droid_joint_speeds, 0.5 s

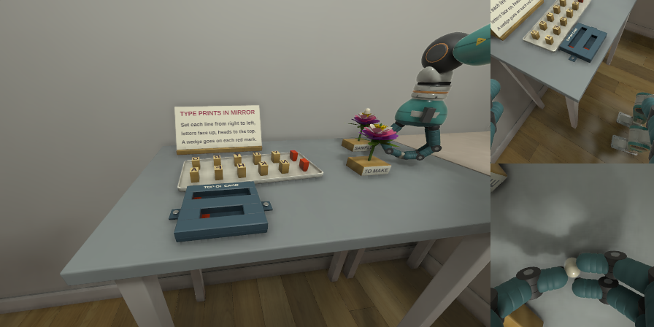R joints 57 83 -51 72 -88 78 -45, 481 -546 18, 0 1 -100, -67 -74 -1, 5, tips 0 -12 129, 12 12 131, -12 7 130. L joints 21 69 24 131 -70 81 -115, 362 234 241, 28 -69 -67, -95 -32 -7, 126, tips 0 75 145, 12 -74 147, -12 -74 147. Torso joints 454. Base. Head -17 26. Camera 194 -27 209, 86 -26 -44, -29 -96 0

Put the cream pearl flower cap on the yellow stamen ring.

[0.43, -0.01, 0.05, -0.29, -0.03, 0.46, -0.15, 1.00, 0.000, 0.000, 0.000, 0.000, 0.000, 0.000, 0.000, 0.000, 0.000, 0.00, 0.00, 0.00, 0.00, 0.00, 0.00, 0.00, 0.00, 0.000, 0.000, 0.000, 0.000, 0.000, 0.000, 0.000, 0.000, 0.000, 0.000, 0.000, 0.000, 0.000, 0.00, 0.00]
